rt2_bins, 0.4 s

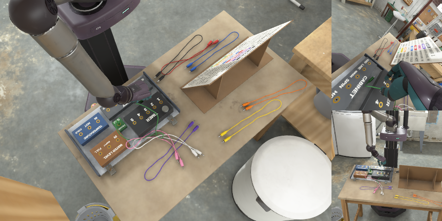R 367 -44 108, 0 0 -100, -9 100 0, 11, tips 15 28 124, 15 65 125, 7 43 74, -10 40 66, -22 39 59. Base. Camera 845 -233 1149, -33 21 -92, 63 77 -5

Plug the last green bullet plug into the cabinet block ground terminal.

0 124 126 121 128 128 130 226 128 128 128 128 128 128 128 128 128 128 128 128 128 128 128 128 128 128
